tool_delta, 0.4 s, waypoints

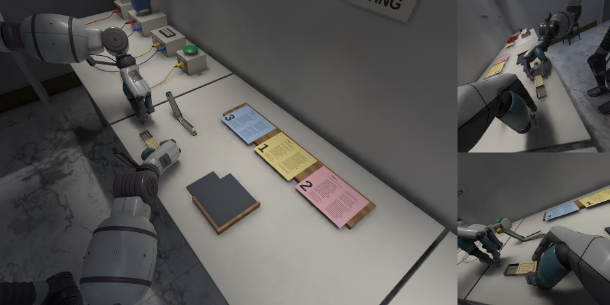R -242 654 601, -47 54 70, 83 1 55, 14, tips 21 34 153, 23 83 155, 9 54 85. L -321 636 748, -8 99 -11, -75 2 66, 2, tips 21 -42 153, 24 -74 155, 8 -54 93. Base. Camera 1453, 0 75 66, 100 0 0

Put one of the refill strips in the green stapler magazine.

R500500500500500500486t500503499i500497500m500500500 L503506499510503468501t500500500i500499500m500500500 B500500500
